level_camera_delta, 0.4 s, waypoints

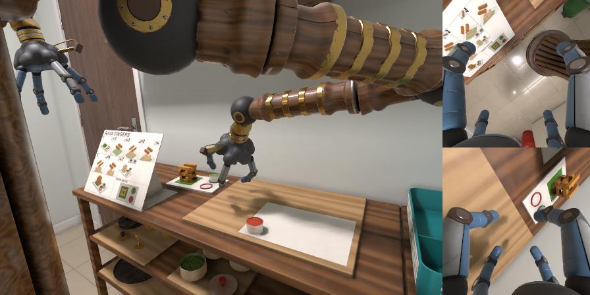R 9 287 822, -19 82 54, 42 -43 80, 98, tips 0 -59 179, 59 0 179, 0 59 179, -59 0 179. L -494 7 738, 18 98 4, 85 -14 -51, 195, tips 0 110 179, 110 0 179, 0 -110 179, -110 0 179. Camera 411, -1 23 97, 100 6 0

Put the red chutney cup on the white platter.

R545519341486466495501t500500500i500500500m500501500r501500500 L500500500500500500500
